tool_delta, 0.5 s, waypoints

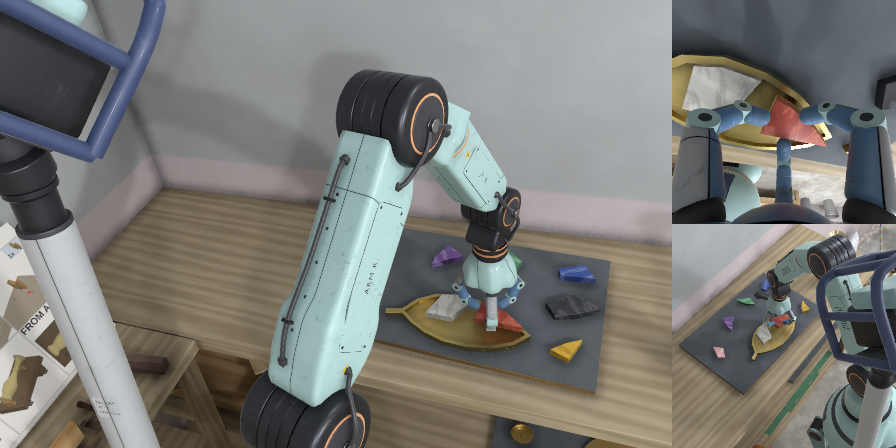R 173 858 769, 1 100 -3, 81 -2 -59, 38, tips 0 -25 132, 24 14 133, -24 14 133. Base. Camera 900, -8 62 78, 99 13 0

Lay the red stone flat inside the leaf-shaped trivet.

R500500510500500500485t500503499i489498495m511498495
